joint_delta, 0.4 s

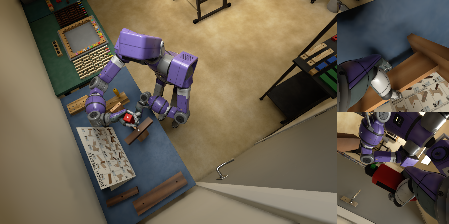R joints 90 20 -54 81 -37 76 27, 450 111 1194, 8 99 -8, -100 8 2, 0, tips 15 37 121, 22 54 122, 5 45 120, -12 51 120. L joints 53 20 -85 120 -19 -87 -107, 412 -46 891, 97 -25 0, 0 -1 100, 63, tips 15 -9 124, 21 -87 126, 4 -87 125, -13 -87 122. Torso joints 461. Base. Camera 585 457 2111, -29 -23 -93, -50 87 -6

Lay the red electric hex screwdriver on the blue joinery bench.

R392645581665563421518500t500513497i499493498m500503502r500498500 L500500499501498499499485t503447482i500533494m501520497r500509499 B500500500
